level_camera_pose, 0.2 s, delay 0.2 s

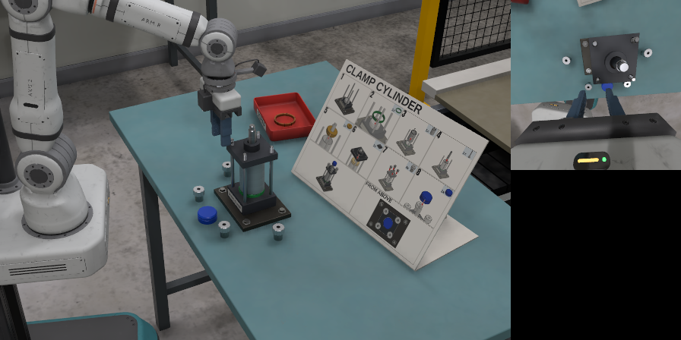R -72 843 1313, 0 100 0, 45 0 -90, 37. Camera 1027, 0 58 81, 100 0 0
R482711578500600500545500410037

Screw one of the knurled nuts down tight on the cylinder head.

R472732580500600500545500410037
